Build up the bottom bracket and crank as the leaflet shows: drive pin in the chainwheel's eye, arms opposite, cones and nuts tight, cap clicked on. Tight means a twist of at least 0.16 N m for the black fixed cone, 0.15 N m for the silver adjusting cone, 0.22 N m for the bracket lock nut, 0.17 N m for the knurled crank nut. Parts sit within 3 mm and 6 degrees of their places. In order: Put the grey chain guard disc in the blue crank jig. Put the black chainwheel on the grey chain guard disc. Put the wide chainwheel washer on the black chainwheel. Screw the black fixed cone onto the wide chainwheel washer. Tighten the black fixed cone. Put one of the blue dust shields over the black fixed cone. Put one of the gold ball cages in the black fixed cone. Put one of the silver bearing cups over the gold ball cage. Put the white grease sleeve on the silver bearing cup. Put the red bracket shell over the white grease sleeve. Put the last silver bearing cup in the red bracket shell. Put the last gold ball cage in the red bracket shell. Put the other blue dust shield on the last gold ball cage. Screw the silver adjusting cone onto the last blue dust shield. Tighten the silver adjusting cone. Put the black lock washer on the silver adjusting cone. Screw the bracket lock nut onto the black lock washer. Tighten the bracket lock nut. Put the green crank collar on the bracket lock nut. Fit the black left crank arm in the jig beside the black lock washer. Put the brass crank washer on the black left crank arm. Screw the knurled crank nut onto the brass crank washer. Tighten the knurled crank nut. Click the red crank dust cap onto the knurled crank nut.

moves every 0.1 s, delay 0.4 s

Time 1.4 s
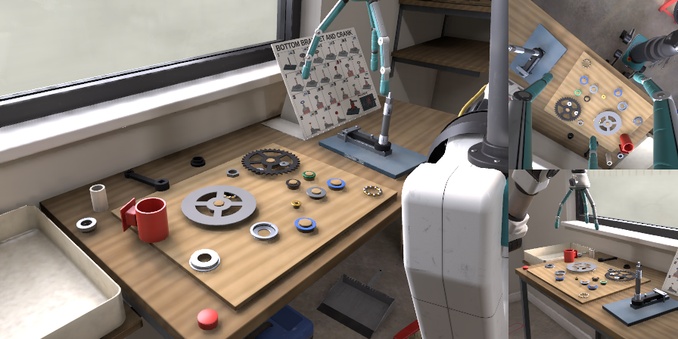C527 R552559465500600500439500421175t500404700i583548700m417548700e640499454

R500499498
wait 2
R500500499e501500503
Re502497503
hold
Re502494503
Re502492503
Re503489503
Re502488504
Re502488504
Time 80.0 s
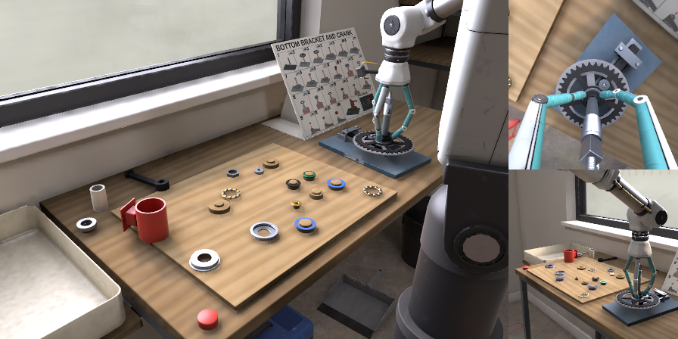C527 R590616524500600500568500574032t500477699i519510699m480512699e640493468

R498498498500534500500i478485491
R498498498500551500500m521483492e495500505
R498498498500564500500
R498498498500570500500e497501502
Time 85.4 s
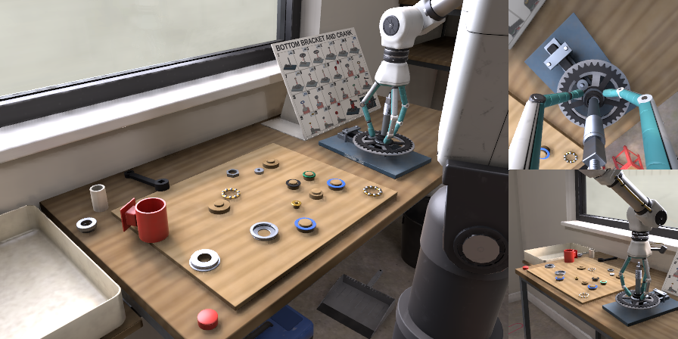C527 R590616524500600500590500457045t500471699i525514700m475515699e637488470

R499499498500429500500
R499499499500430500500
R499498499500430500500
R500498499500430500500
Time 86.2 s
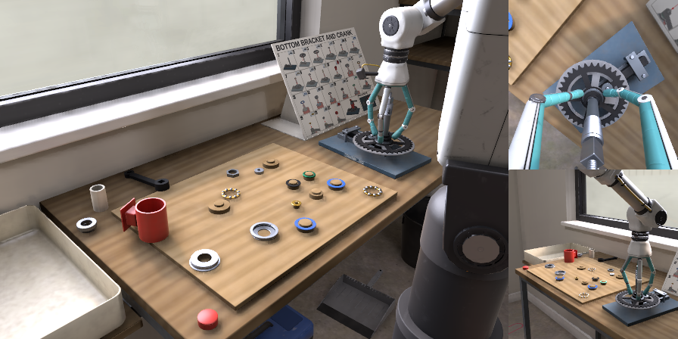C527 R590616524500600500539500592045t500471699i525514700m475515699e637488470

R499498499500483500500
hold
R499498498
hold
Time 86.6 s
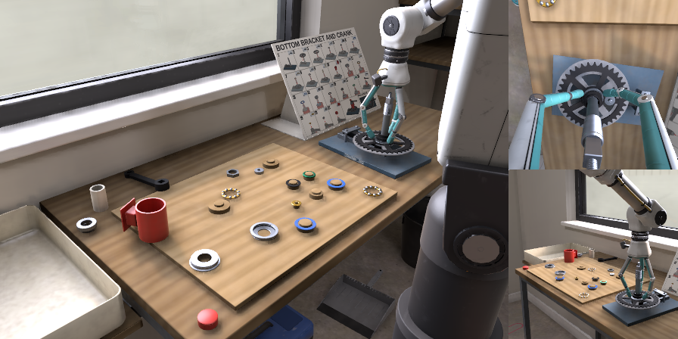C527 R590616524500600500467500594045t500471699i525514700m475515699e637488470

hold
hold
Rt500505500i496498500m504497500
R500499499500501500500
R500499499500502500500t500505500i496498500m504497500
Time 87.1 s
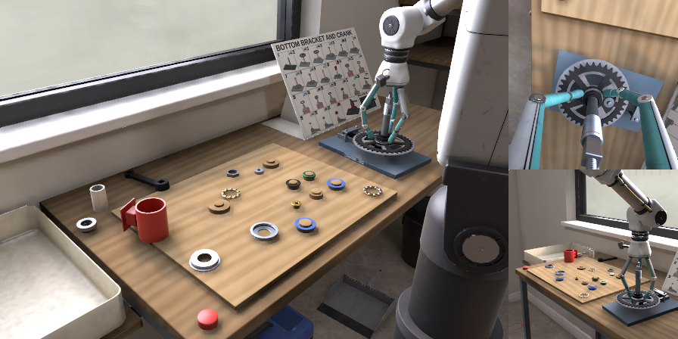C527 R590616524500600500458500591045t500471699i525514700m475515699e637488470

R499499499500504500500t500499500i496497500m504498500
R499498499500511500500i496497500m504498500
R499498499500520500500t500504499i496498499m504498499
R500498498500537500500t500512497i487494496m513493496
R500499498500553500500t500519495i478489492m521487492e495500504
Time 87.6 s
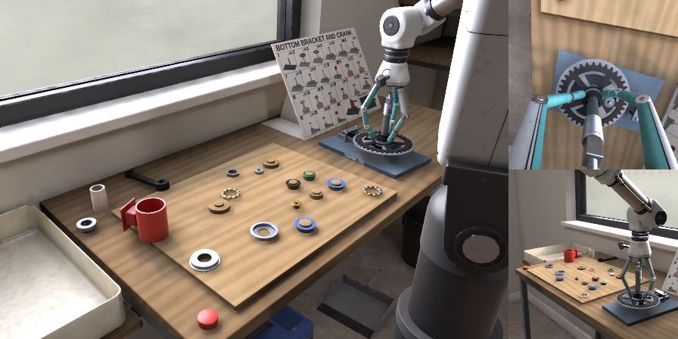C527 R590616524500600500459500591037t500475700i522513700m479512699e637488470

R500499498500564500500t500520494i474487490m524485490
R499498499500569500500t500518494m524484490e496499503
R500498499500570500500t500512497i482493494m517488494
R500498498500570500500
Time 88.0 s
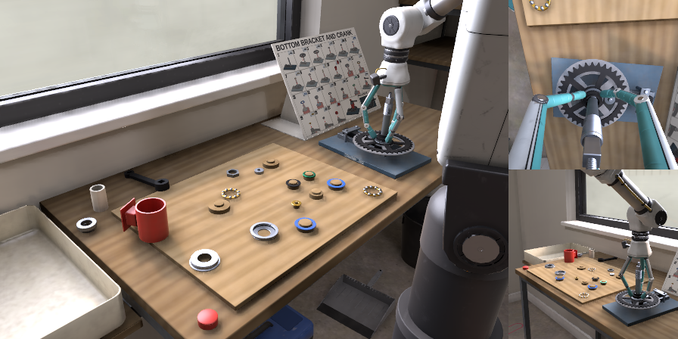C527 R590616524500600500486500599033t500477699i521510700m481512700e637487471

R499498498500570500500e496499503
R499498498500571500500i482494494
R499498498500571500500
R499498498500571500500t500512496i480493493m518486492e493498505
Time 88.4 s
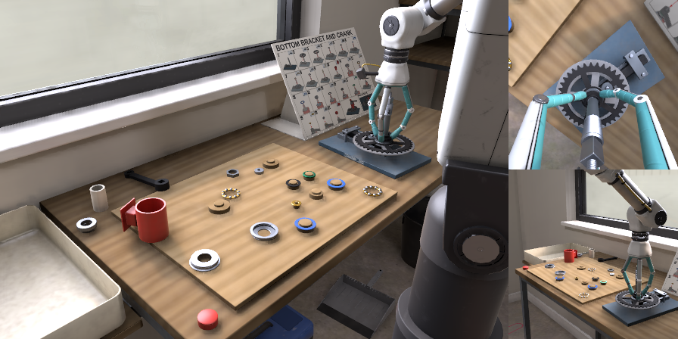C527 R590616524500600500559500581032t500478699i520509699m481513699e636486471

R499498498500571500500t500511497i481493494m517487493
R499498498500570500500t500512496i480492493m518486492e493499505
R499498498500570500500t500514496i477491492m521485492
R499498498500570500500t500516495i475490491m523483490e495501504
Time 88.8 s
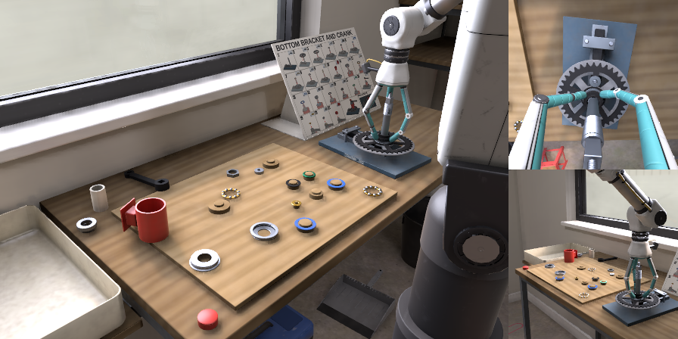C527 R590616524500600500599500514033t500478699i520510699m481513700e635484472

R499498498500571500500t500517495i474489490m524483490
R498498498500571500500
R498498498500571500500i474490490
R498498498500570500500e494499504
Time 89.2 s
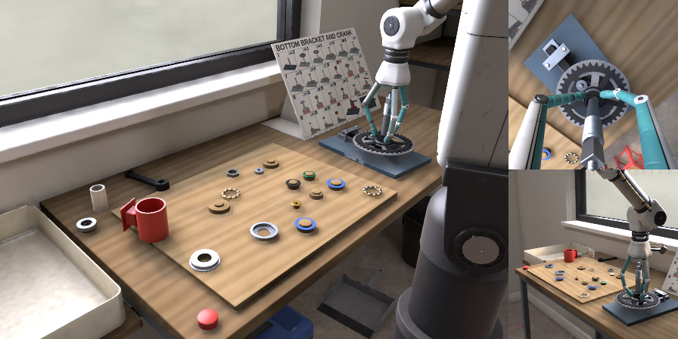C527 R590616524500600500579500439032t500478699i520510699m481513699e634483473

R498498498500570500500
R498498499500571500500
R498498499500571500500
R497498499500571500500e492498505
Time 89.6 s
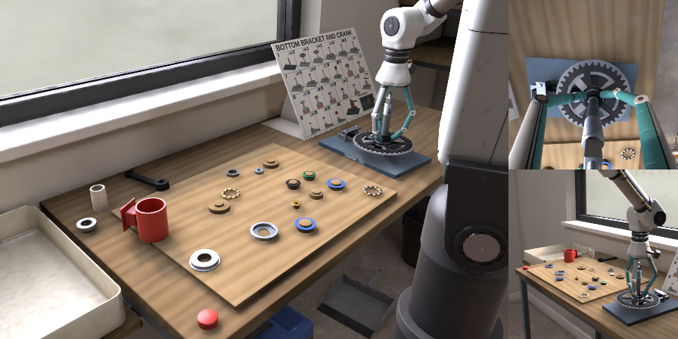C527 R591616524500600500520500402032t500478699i520510699m481513699e632481474

R498498499500570500500
R498498499500570500500e494501504
R498498500500571500500i473491491
R498497500500571500500
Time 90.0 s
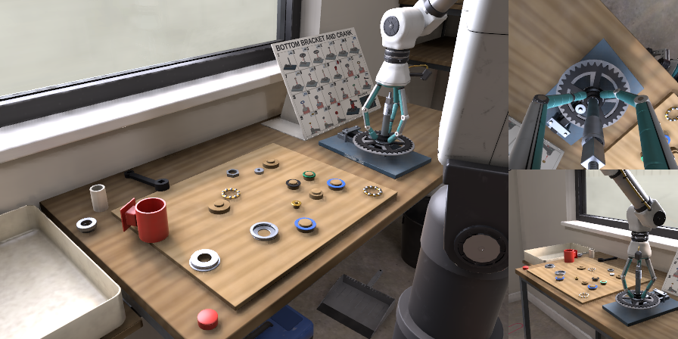C527 R591616524500600500436500423032t500478699i520510699m481513699e631479475

R498497500501571500500e492499505
R499498500501567500500
R499498500501548500500
R499498500500527500500
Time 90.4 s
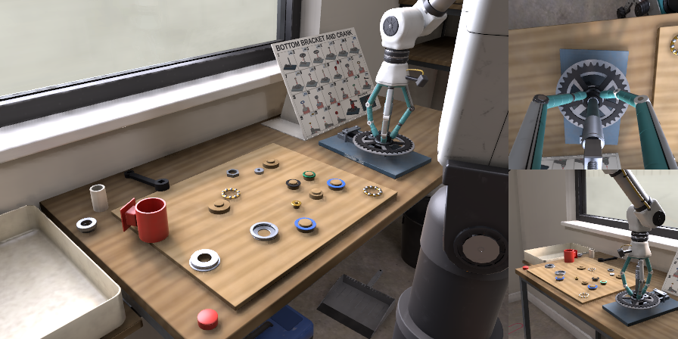C527 R590616524500600499400500493032t500478699i519510699m481512699e629478475

hold
Ri474491491m524485491
hold
hold
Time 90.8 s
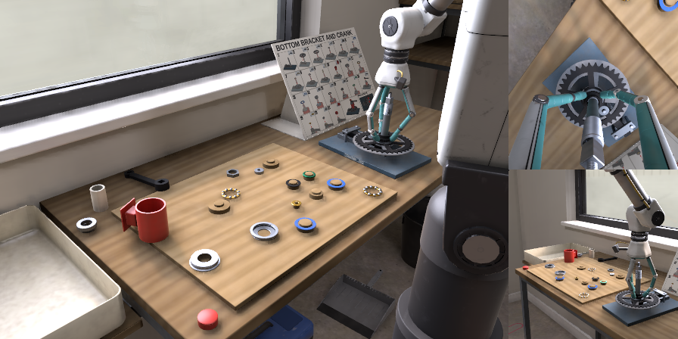C527 R590616524500600500418500557032t500478699i519511699m480512699e627476476

R500498500501498500500t500509498i487496496m513493496
R500498500501496500500t500499500i500499500m501500500
R500498500500489500500i501500500m499500500
R500499500500480500500t500499500i501501500m499501500
R500499499500462500500t500499500i501501500m498501500e504509499
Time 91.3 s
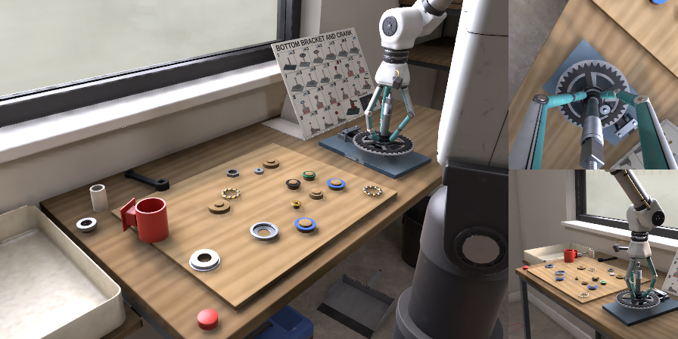C527 R590616524500600500421501562032t500478699i519511699m480512699e627476477

R500499499500447500500t500498500i502501500m498502500
R499498499500436500500t500497500i503502500m497502500
R500499499500431500500
R499498498500430500500i502502500m498501500e503508499
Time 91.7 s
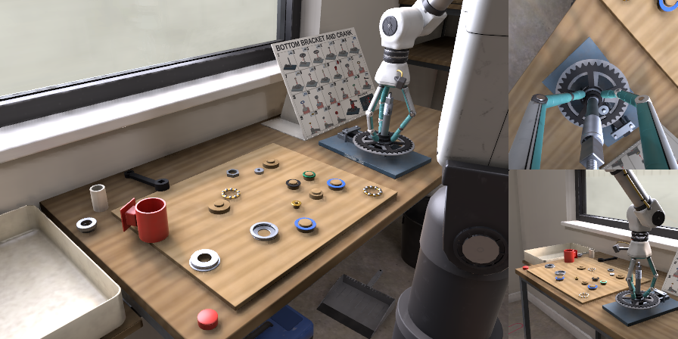C527 R590616524500600500413500550037t500475699i521512699m479513700e627476476

R500498498500429500500
R500498498500429500500
R500499499501429500500t500499500i501500500e505510498
R500499499501430500500
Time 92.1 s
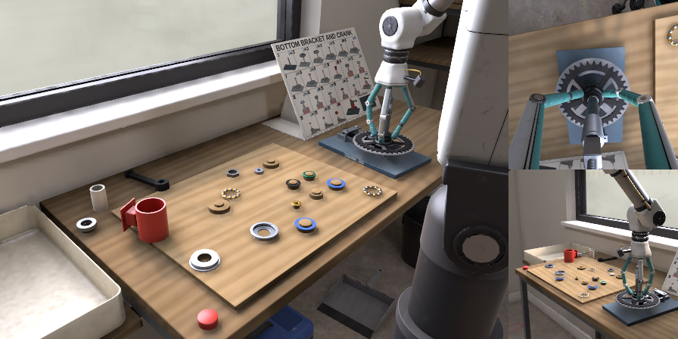C527 R590616524500600500402500481044t500472699i524514700m475515700e629478476

R499498499500430500500
R500498498500430500500
R499498498500429500500e503510499
R500499498501429500500
